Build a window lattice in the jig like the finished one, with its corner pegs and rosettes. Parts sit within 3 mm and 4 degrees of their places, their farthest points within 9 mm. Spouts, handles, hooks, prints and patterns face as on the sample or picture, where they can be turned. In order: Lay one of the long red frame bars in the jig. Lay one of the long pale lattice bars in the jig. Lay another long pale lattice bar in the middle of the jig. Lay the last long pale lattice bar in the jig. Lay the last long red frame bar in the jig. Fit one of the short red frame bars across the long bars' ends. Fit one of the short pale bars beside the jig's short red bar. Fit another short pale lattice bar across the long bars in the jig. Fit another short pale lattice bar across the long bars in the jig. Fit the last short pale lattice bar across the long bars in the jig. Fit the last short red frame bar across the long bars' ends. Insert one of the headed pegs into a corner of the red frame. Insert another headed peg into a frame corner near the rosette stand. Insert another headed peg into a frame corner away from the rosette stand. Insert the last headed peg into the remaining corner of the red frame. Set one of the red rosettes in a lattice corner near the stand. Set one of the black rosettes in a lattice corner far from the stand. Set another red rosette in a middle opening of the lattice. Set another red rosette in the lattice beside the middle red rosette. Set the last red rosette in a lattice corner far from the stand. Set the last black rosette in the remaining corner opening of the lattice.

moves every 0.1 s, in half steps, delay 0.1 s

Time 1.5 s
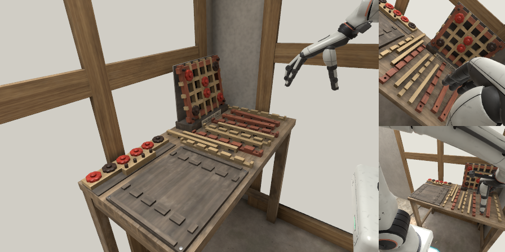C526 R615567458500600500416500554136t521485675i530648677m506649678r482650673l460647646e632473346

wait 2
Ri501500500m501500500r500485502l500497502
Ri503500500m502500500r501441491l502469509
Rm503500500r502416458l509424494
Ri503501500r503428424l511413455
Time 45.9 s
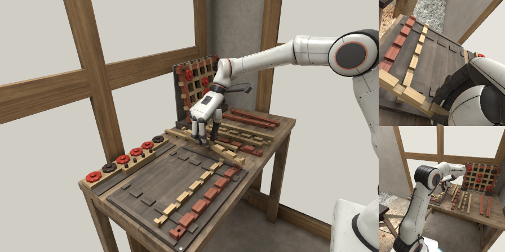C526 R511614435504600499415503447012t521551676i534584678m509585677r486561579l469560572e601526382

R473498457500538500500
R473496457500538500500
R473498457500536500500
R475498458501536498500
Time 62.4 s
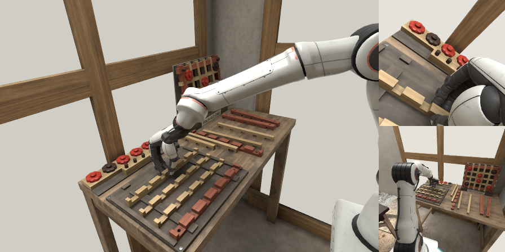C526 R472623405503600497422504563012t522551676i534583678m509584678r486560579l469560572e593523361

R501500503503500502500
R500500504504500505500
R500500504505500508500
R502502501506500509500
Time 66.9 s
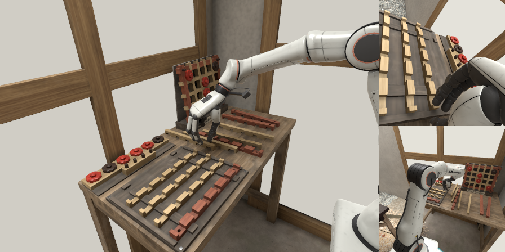C526 R512613445497600501407498463021t521545677i533587678m509587678r486557594l469556585e605524382

R552502548499464494500
R550500548500464496500
R549500546500464496500
R549502546500464496500
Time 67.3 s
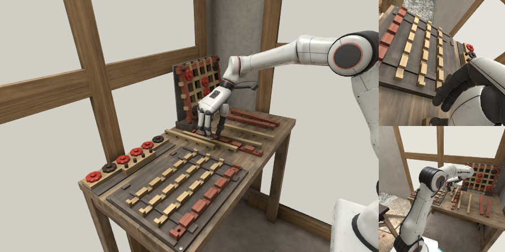C526 R523613455498600501421499439021t521545677i533587678m509587678r486557594l469556585e602531393

R547508545499466494500
R542516541499470494500
R531528529500478496500
R517536514500488496500
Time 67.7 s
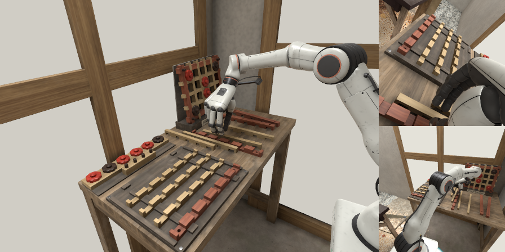C526 R532616464499600501436500423021t521545677i533587678m509587678r486557594l469556585e600539403

R508530503
hold
hold
R501498498
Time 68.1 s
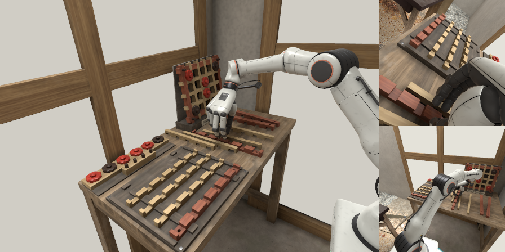C526 R533620464500600501438501422021t521545677i533587678m509587678r486557594l469556585e599540404

hold
R501500498
hold
R500498496
hold
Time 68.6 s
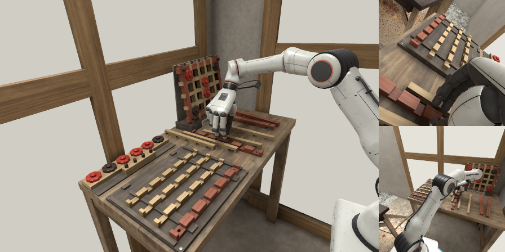C526 R533621464501600501438501422021t521545677i533587678m509587678r486557594l469556585e599540404

hold
hold
R501512498
R503524499500498500500
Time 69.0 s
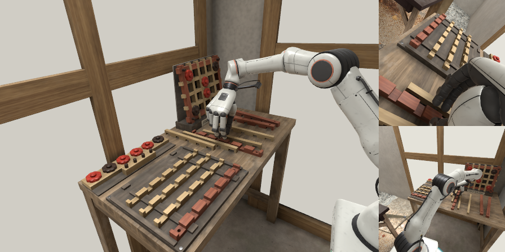C526 R533622464501600501437501422021t521545677i533587678m509587678r486557594l469556585e599540404

R506520506
R510508514
R517504518
R519504519
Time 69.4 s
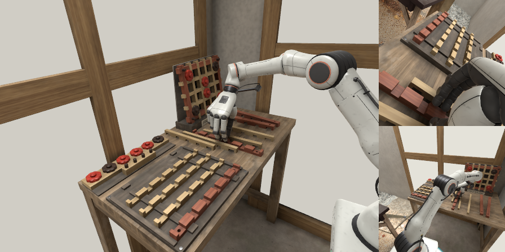C526 R535624467500600500438500421022t521545677i533587678m509590678r486557594l469556585e599542406

R517508518
R514512516t501497500i500504500m500500499
R511522509t501495500i500506500m500501499
R508530505t500503500i500502500m500499499
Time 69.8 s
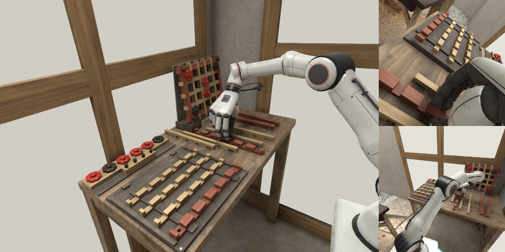C526 R536625468499600500438499421025t522544676i533589677m509592677r486557594l469556585e600544408

Ri500504501m500501500
R507528504i500505502
Rt500504500
R505528503t500504500m500501501
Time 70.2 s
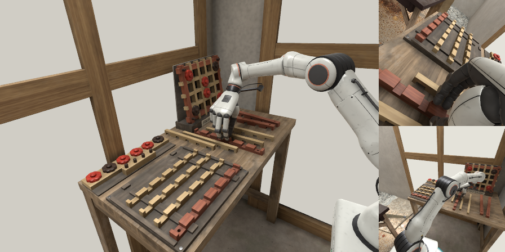C526 R537625469499600499438498422022t521548677i533590677m509593677r486557594l469556585e600544408

Rt500504500m500501501
Rt500504500
Rt500504500
Rt500504500
